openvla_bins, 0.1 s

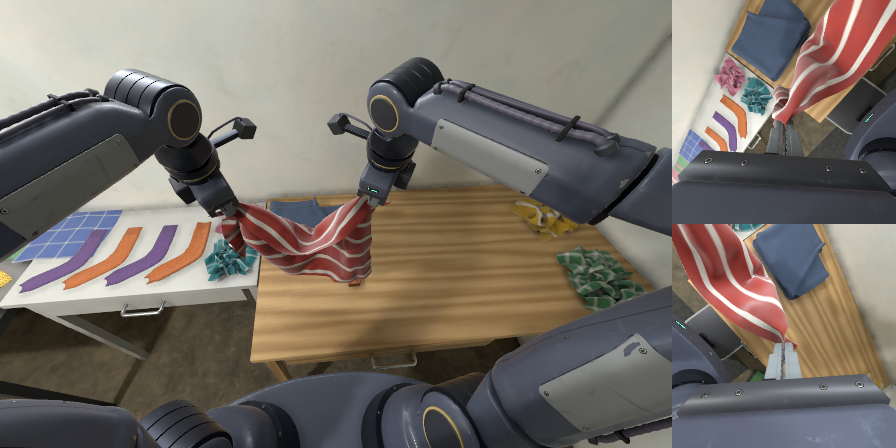R 76 -50 508, -2 43 90, 41 -82 40, 3. L -203 -30 491, -2 43 90, 58 74 -34, 2. Base. Head -6 49. Camera 1598, 0 -65 -76

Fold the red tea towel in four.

128 128 128 128 128 128 4 128 128 128 128 128 128 0 128 128 128 128 128
